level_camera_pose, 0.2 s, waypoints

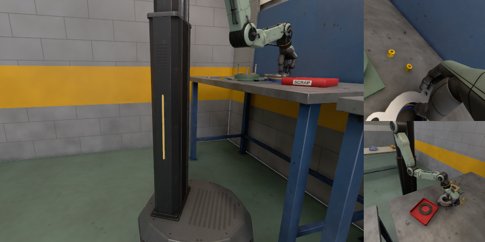R 622 32 1272, 0 100 0, 78 0 63, 35, tips 21 30 148, 30 82 149, 7 86 149, -13 51 68. Base. Camera 942, 0 26 97, 100 -1 0
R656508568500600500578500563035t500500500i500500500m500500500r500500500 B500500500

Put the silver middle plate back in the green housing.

R655504568499600499579502561020t502536487i498484495m500482494r500499500
